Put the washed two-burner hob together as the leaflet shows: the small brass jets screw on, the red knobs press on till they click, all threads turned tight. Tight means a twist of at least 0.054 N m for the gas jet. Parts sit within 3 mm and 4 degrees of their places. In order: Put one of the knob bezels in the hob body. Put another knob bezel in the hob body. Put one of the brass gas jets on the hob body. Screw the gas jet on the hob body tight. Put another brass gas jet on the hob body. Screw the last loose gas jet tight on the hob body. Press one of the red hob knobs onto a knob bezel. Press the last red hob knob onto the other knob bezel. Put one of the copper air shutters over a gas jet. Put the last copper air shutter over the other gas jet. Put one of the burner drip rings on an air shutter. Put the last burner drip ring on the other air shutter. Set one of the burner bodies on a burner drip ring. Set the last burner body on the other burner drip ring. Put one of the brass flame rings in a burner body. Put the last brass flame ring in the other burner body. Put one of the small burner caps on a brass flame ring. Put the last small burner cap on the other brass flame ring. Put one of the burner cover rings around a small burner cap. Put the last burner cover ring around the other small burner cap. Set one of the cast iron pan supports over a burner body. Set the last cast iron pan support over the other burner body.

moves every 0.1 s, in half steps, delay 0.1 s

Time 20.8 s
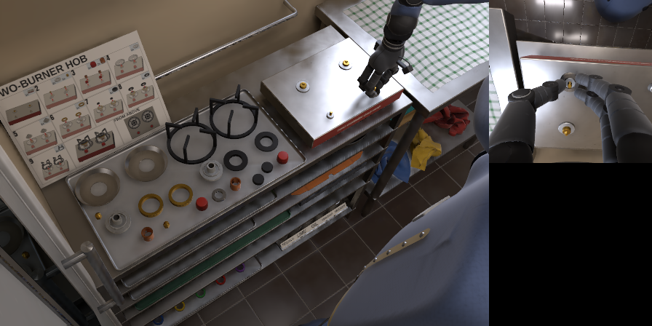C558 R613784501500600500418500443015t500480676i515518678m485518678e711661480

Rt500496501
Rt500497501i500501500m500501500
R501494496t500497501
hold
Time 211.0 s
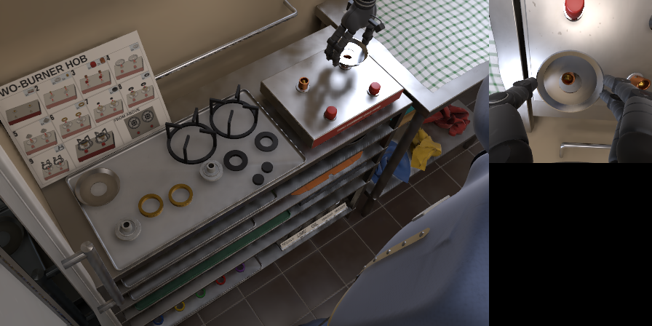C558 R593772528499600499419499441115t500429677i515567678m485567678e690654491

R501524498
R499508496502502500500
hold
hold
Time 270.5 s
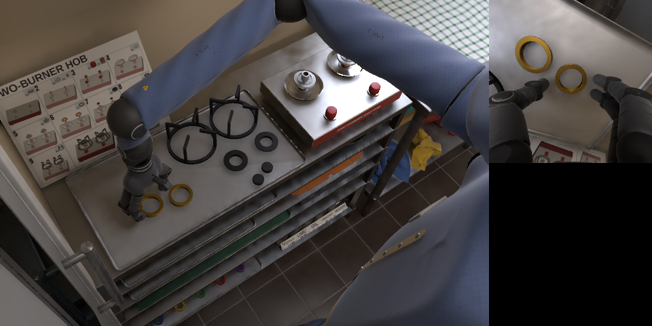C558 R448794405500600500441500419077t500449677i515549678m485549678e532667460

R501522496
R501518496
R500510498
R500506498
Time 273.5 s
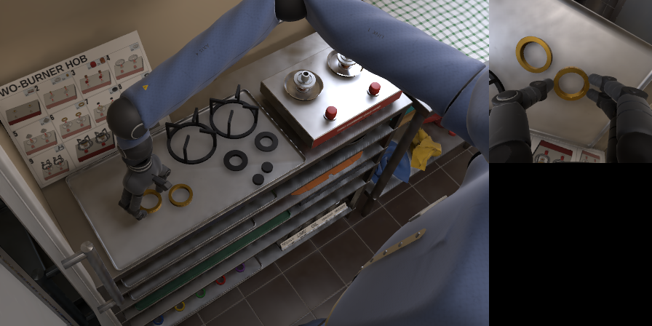C558 R448793405500600500441500419060t500458676i515541678m485542678e532666460

R509474504500502500500
R523460517500504500500
R538452530500504500500
R559448548500506500500e558462554
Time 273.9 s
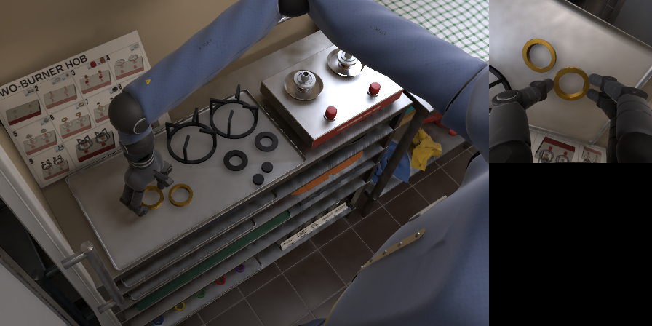C558 R450789407500600500440500420060t500458676i515541678m485542678e535664462

R574452558500506500500e569442557
R582456567500506500500e572430553
R584462568500504498500e579446553
R584464568500504498500e588466557
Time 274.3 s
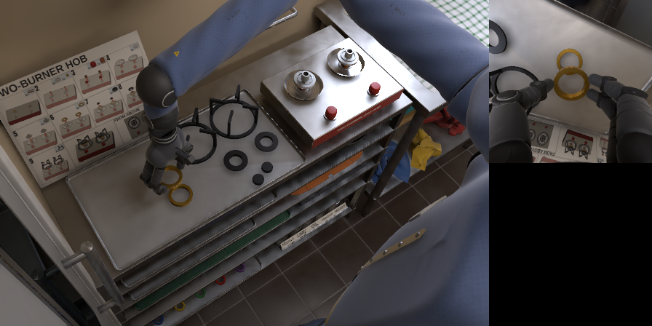C558 R465780419499600500437500422060t500458676i515541678m485542678e549652474

R587472570500506498500e594480558
R585474570500506498500e595484553
R585474572500506498500e596482547
R587476570500506498500e599486544
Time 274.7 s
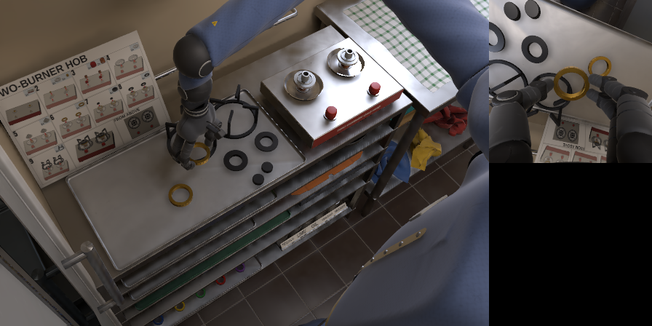C558 R480774432499600500435499424060t500458676i515541678m485541678e568646486

R587476570500506498500e604484541
R587478572e605486536
R589482571501504498500e604492533
R585480570501506498500e604496529
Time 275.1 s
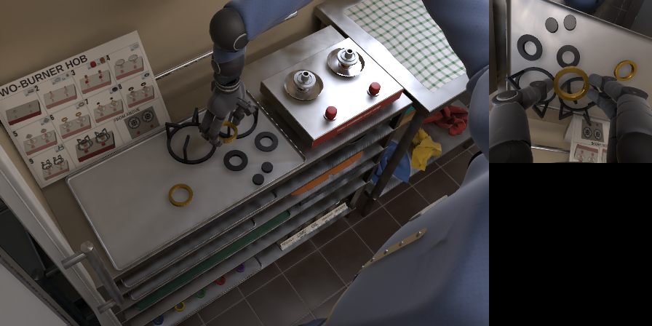C558 R501769450499600500432499427060t500458676i515541678m485541678e591642494

R587484570500506498500e606496524
R587484570500506498500e612496521
R587484572502506500500e610496515
R587484572502506500500e607498509
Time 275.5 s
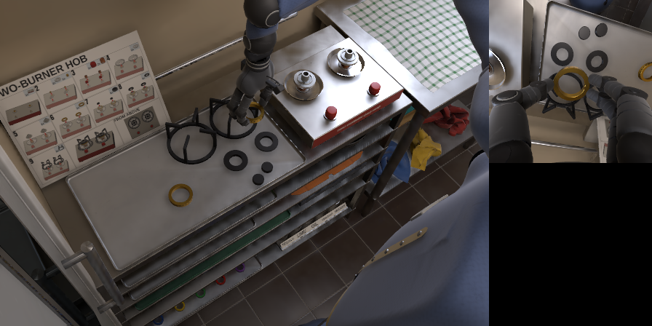C558 R519766465500600499429499430060t500458676i515541678m485541678e614641500

R589486569501506498500e609502507
R587486570500506498500e603506502
R585488572500506498500e607506499
R587488572502506500500e603506494
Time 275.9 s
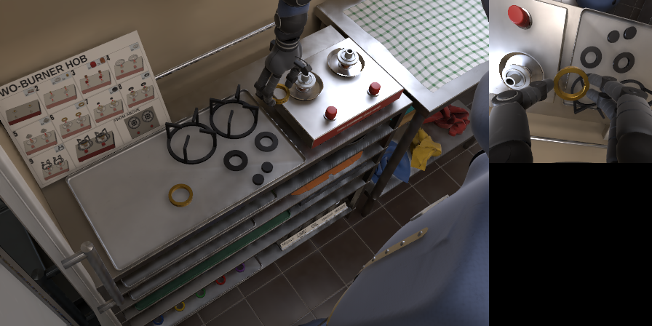C558 R538764480500600500426499433060t500458676i515541678m485541678e637640501

R589490571e601510490
R589490571501504498500e594510488
R587490572501506498500e593514486
R585492570502506500500e587518483
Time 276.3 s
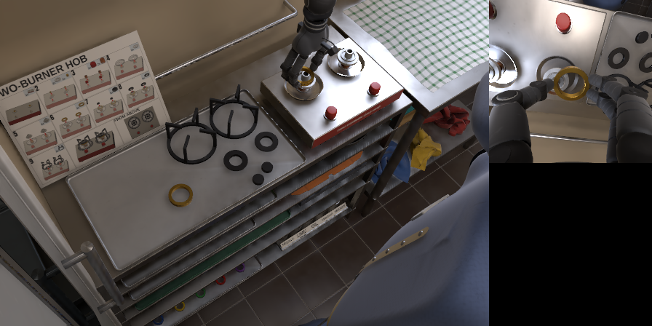C558 R557763496500600500424499435060t500458676i515541678m485541678e659642499

R587494570502506500500e582518480
R587496570501506498500e575516480
R587498572501506498500e569518479
R585500570500506500500e569522479
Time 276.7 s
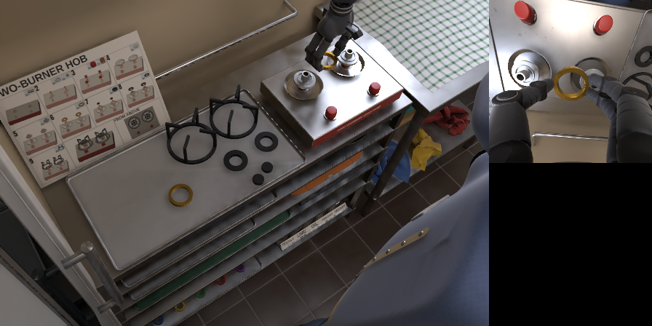C558 R575762512500600500421500439060t500458676i515541678m485541678e677645495

R582506567502506500500e559520480
R569514556502506500500e542526486
R549520540501504498500e529526491
R527520520501504498500
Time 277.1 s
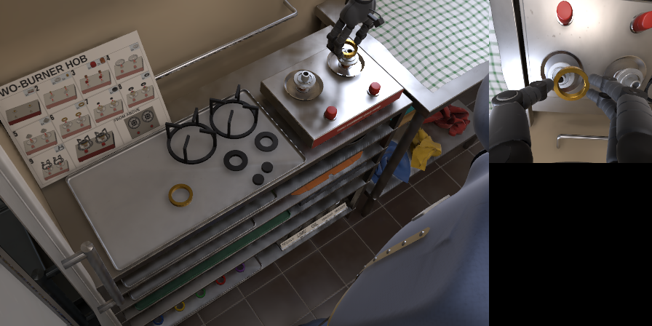C558 R592764526499600499418499442060t500458676i515541678m485541678e690649491

R507518504
R499506496
hold
hold
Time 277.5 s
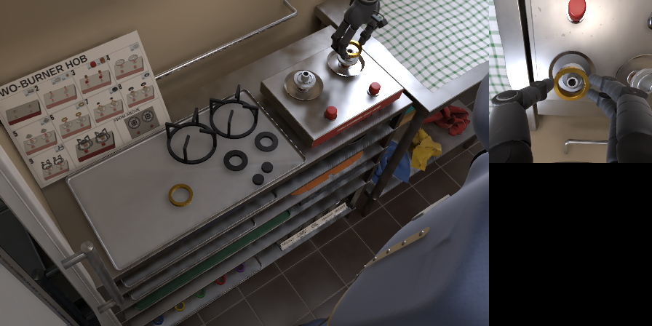C558 R595769529500600500417500444060t500458676i515541678m485541678e691652490

hold
hold
hold
R497496497
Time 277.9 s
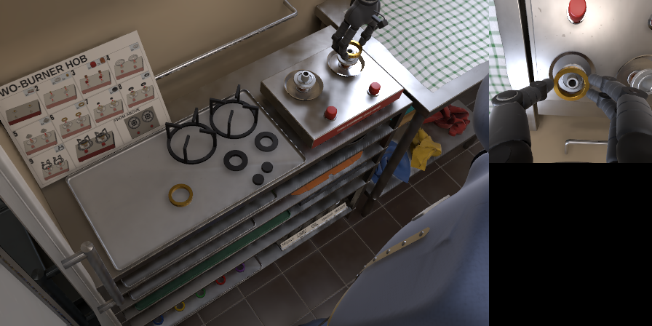C558 R595769529500600500417500444060t500458676i515541678m485541678e691652490

R495494497
R497494497
hold
hold
R499502496
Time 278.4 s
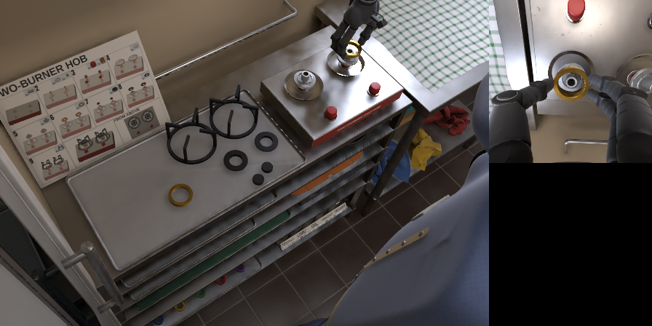C558 R595769529500600500417500444060t500458676i515541678m485541678e691652490

R499510496
R499514496
R501514496
R501514496
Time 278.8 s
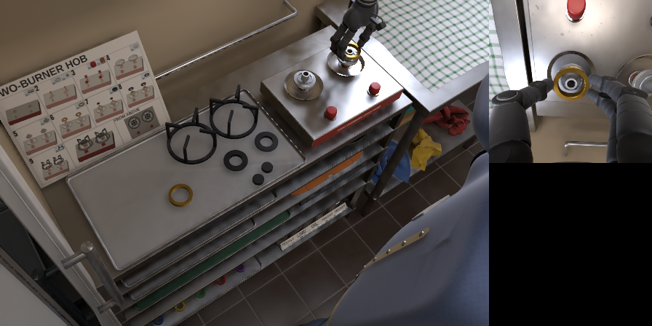C558 R595771529500600500417500444060t500458676i515541678m485541678e690652491

R501512496
R499506496500500502500
R499502496
R501500498
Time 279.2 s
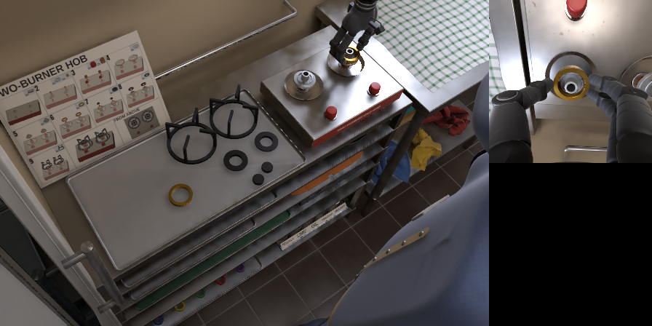C558 R595774529500600500417500444060t500458676i515541678m485541678e690653491

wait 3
R499496496t500504500i500497500m500496500
Rt500501500i500499500m500499500
Rt500499500i500502500m500502500
Rt500498500i500503500m500503500
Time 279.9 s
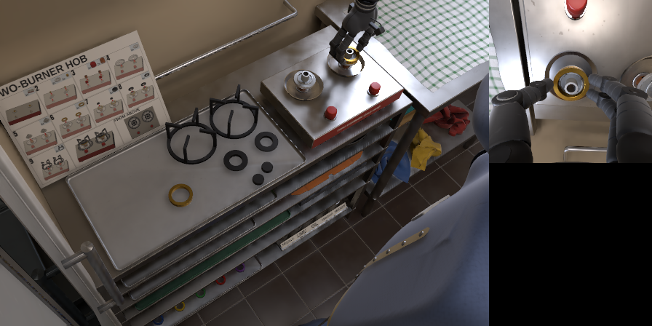C558 R595775529500600500417500444061t500457677i515541678m485542678e690654491

Rt500496500i500504500m500504500
Rt500496500i500504500m500504500
Rt500496500
hold
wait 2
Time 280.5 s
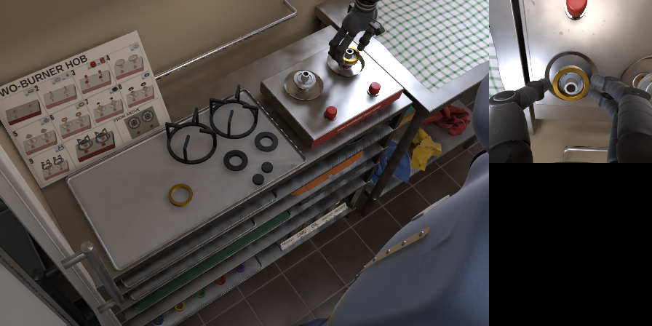C558 R595775529500600500417500444072t500452677i515546678m485547678e690654491

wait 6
R501486496
R499474494
R483462481
R465460465t500497500i500503500m500503500
R441466444e460478514
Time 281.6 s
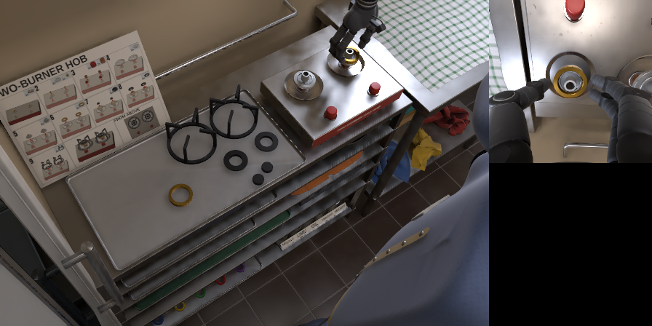C558 R594771528499600500417500444072t500452677i515546678m485547678e691653490

R426474429
R418482423
R417488421
R417492421e425484522
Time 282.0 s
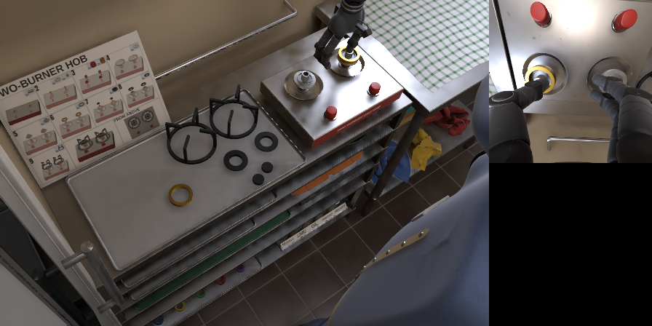C558 R579766515500600501417500444077t500449677i515549678m485549678e681648494

R417492421
R417494421
R417496421
R415496422e413492515
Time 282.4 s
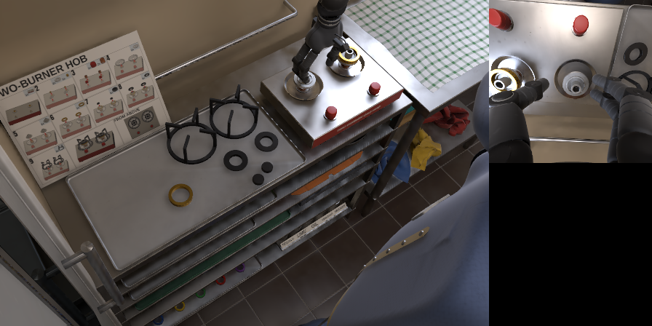C558 R564765501500600501417501444077t500449677i515549678m485549678e664645498

R417498421e410490511
R417500421e405492508
R417502421e405502506
R417502421e406502504
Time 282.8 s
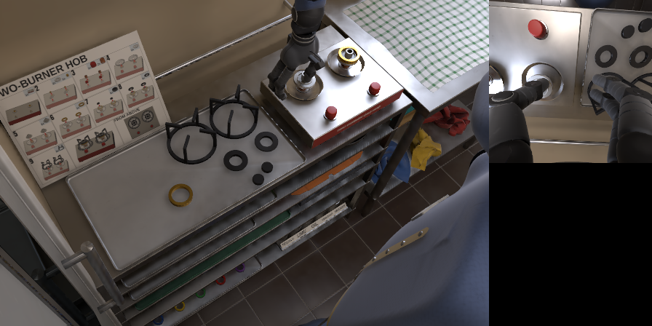C558 R545765483500600501417501444077t500449677i515549678m485549678e644643501

R419504421e405504500
R417504421e400504495
R417504421e399508491
R417506421e398508487
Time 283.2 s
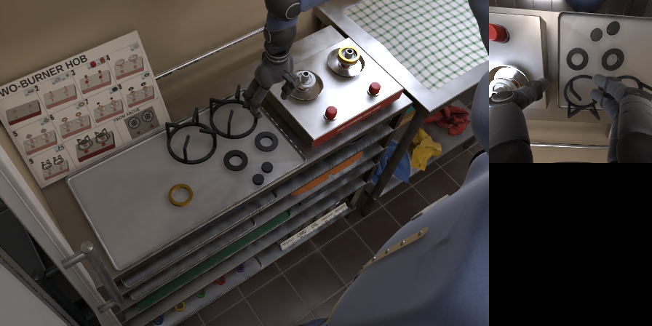C558 R529766469500600501417501444077t500449677i515549678m485549678e621643501

R420508423e402510484
R418510423e401514481
R417512421e397518475
R420514423e401520472
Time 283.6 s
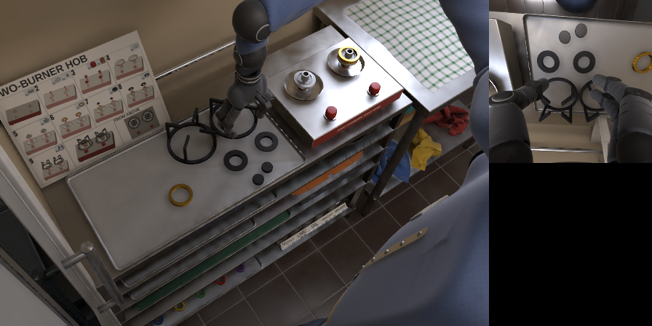C558 R512768454500600500417501444077t500449677i515549678m485549678e598644497

R420516423e404518467
R420516424e407520465
R420520423e409524462
R420524423e405528455
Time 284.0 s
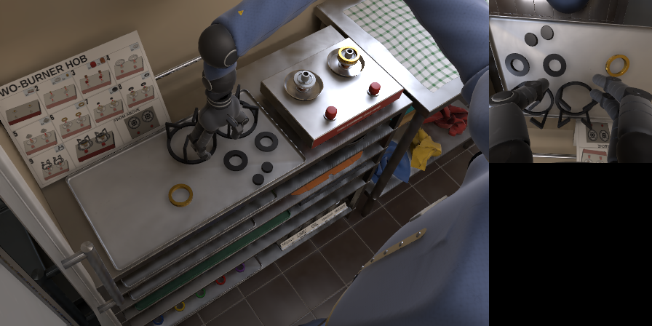C558 R493772436501600500417501444077t500449677i515549678m485549678e576647490

R423532426e411532453
R426536429e417534452
R431544434e423542453
R449548450e444546464
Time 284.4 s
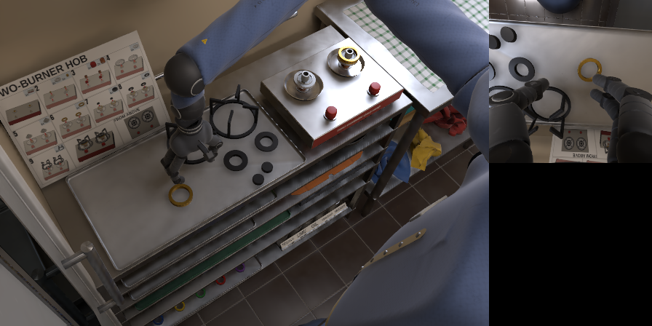C558 R476779421501600500417501444078t500449677i515549678m485549678e556653479

R469550466e466540479
R488538486
R497524497
R501512498
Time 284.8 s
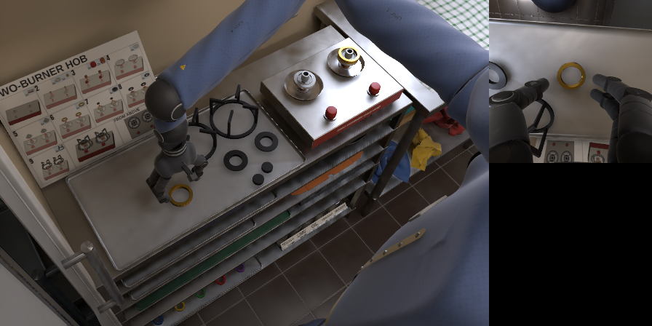C558 R468789414501600500417501444078t500449677i515549678m485549678e547660473

hold
hold
R499510496
R499522496
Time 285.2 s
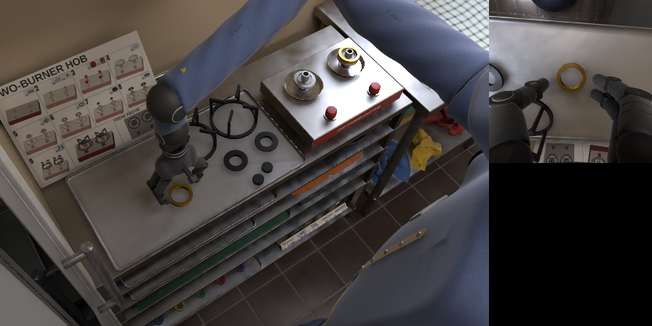C558 R468791414500600500417500444078t500449677i515549678m485549678e547661473

R499530496
R499528496
R499522496
R501516496
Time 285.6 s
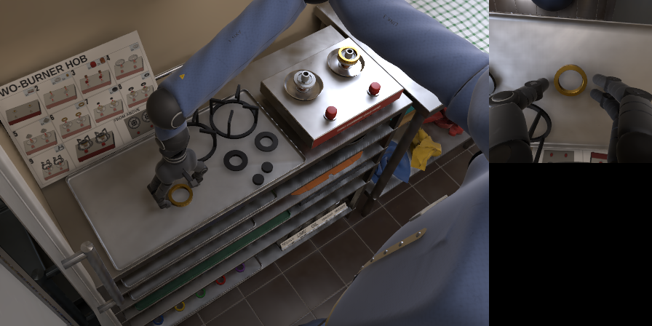C558 R468797414500600500417500444078t500449677i515549678m485549678e546665472

R501510496
R501508498
hold
hold
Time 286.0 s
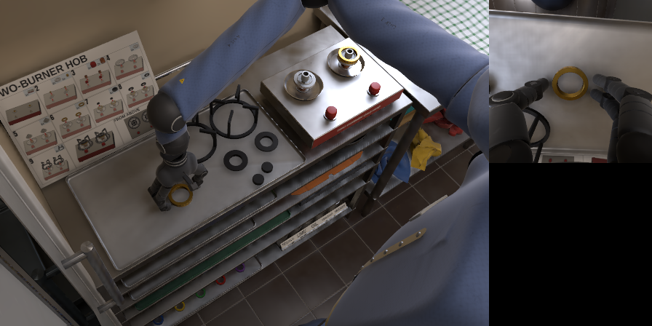C558 R468800413500600500417500444078t500449677i515549678m485549678e546668472

hold
R499498496500500500500t500505500i500495500m500495500
hold
Rt500505500m500495500
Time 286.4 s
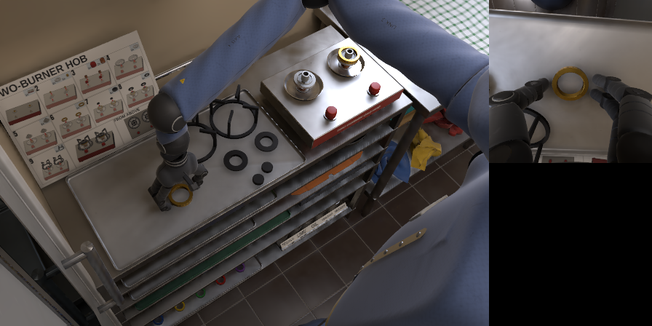C558 R468800413500600500417500444074t500451677i515547678m485548678e546668472

R501498498t500505500i500495500m500495500
Rt500505500i500495500m500495500
Rt500505500m500495500
Rt500500499i500495500m500495500
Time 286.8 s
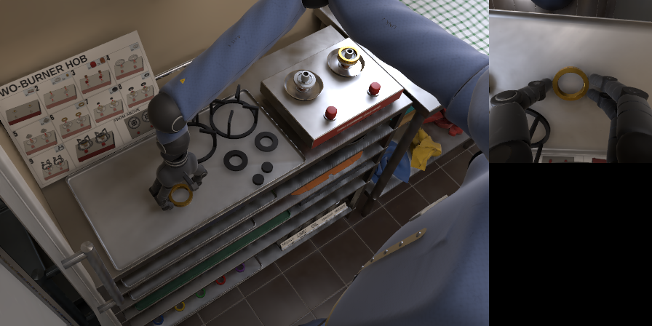C558 R468800413500600500417500444064t500456677i515542678m485542678e546668472

Rt500499500i500500501m500495500
Rt500503499i500499500m500499500
Rt500508500i500498500m500498500
Rt500511498i500496499m500497499
Ri500495499m500495499
R499496496i500493499m500493499
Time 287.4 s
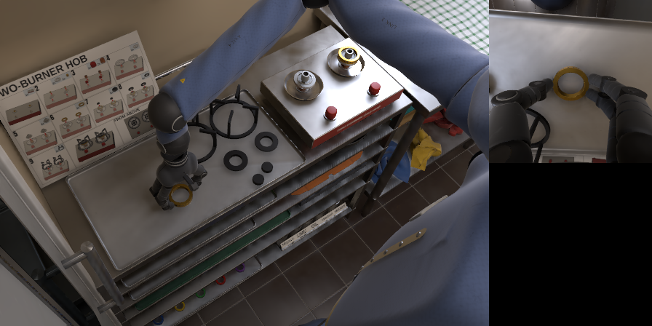C558 R468800413500600500417500444060t500458676i515541678m485541678e546668472

R499492496t500508499
R500482498
R500474498e502482501
R501468498e500476502
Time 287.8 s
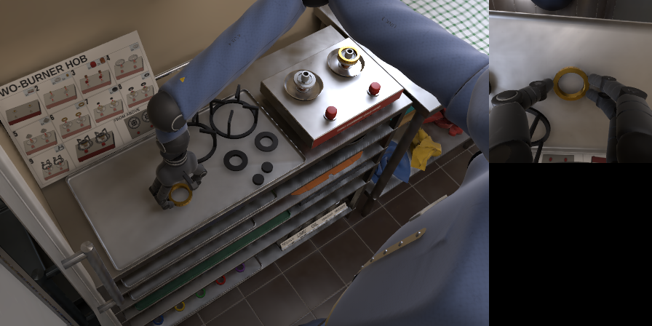C558 R468798414500600500417500444060t500458676i515540678m485540678e546667472

R501468496
R500474498
R500488498
hold
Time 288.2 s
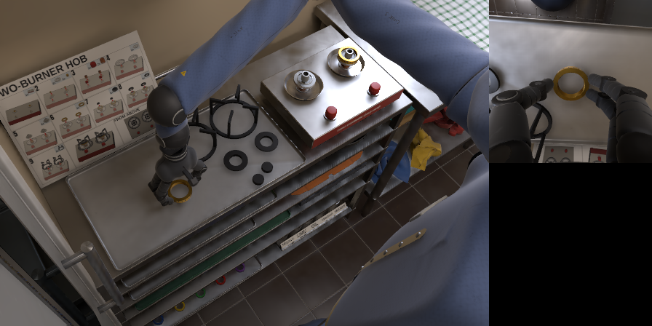C558 R468793413500600500417500444060t500458677i515540678m485540678e547663473

hold
hold
hold
R501486498
R504474501
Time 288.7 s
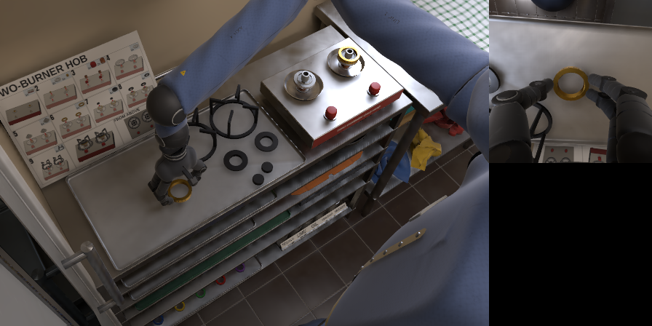C558 R468793413500600500417500444060t500458677i515540678m485540678e546663473

R516458515
R532448529
R549442548
R564446561e578462549
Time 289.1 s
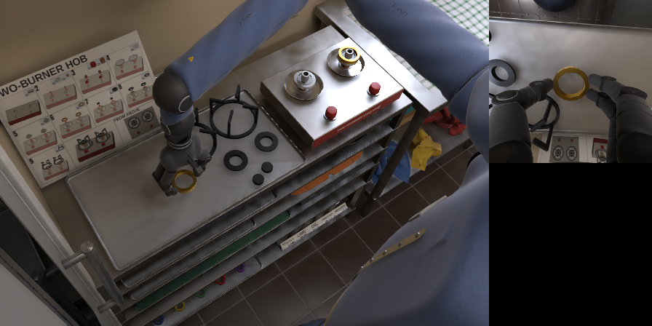C558 R473784418500600500418500443060t500458677i515540678m485540678e551658476

R573452571e588460551
R577460572e592468548
R577466572e598478549
R575468575e599482544
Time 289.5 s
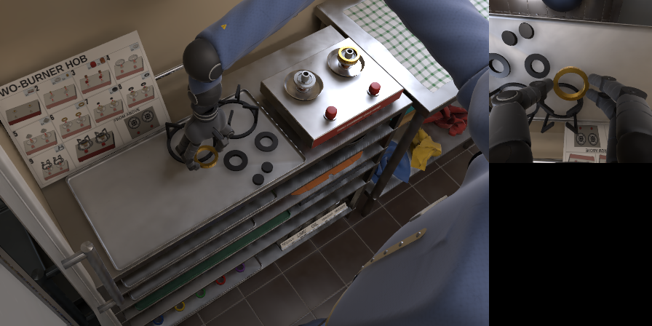C558 R488775433499600500418499443060t500458677i515540678m485540678e569650487

R576472576e600480538
R578476576e603482535
R578478576e602490531
R578478576e603488527
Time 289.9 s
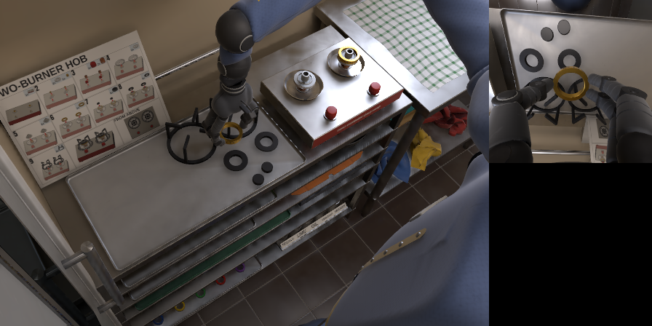C558 R504770450499600500418499443060t500458677i515540678m485540678e591645495

R580484576e606492524
R578484576e603494519
R576482576e602496515
R578484578e603496510
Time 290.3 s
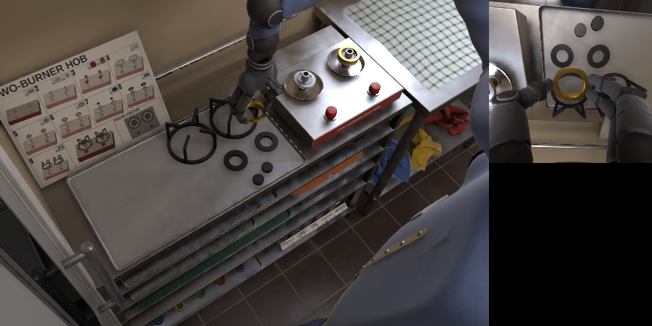C558 R519768464499600500418499443060t500458677i515540678m485540678e613643500

R580488577e602498506
R580488576
R580490576
R578492576
